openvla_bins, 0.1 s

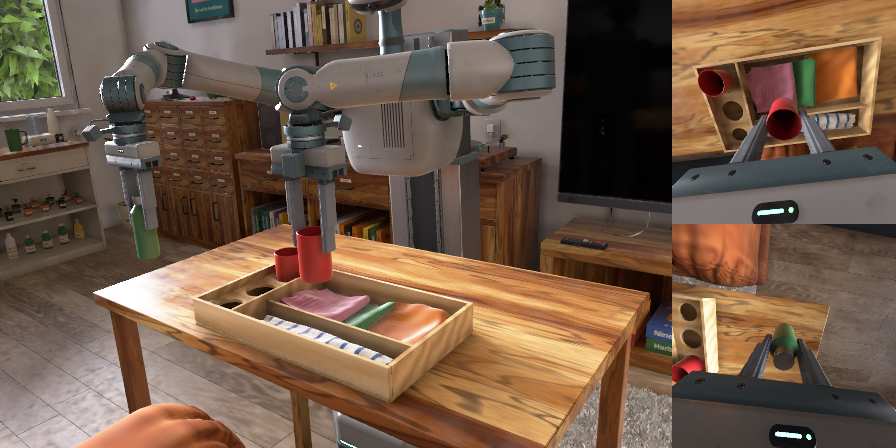R -401 -6 1172, 6 96 28, -77 -14 63, 45. L -38 31 970, 6 96 28, 77 13 -62, 56. Base. Camera 460, -6 -96 -28

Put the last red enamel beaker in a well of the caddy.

128 128 128 128 128 128 82 118 127 136 128 128 128 105 128 128 128
